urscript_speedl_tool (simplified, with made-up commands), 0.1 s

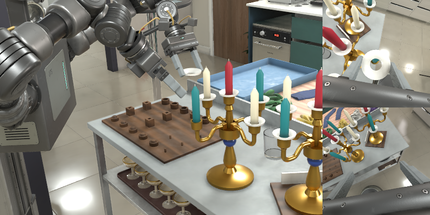R -2 364 1024, 56 78 28, 35 8 -93, 110. L 64 455 1382, 30 82 -49, -83 -3 -56, 64. Camera 889, -3 39 92, 100 7 0

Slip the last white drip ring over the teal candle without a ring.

right: speedl(in_tool([0.000, 0.000, 0.000, 0.00, 0.00, 0.00]), a=5)
right: rq_move(0)
left: speedl(in_tool([0.015, 0.023, 0.091, -0.01, 0.06, 0.09]), a=5)
left: rq_move(112)
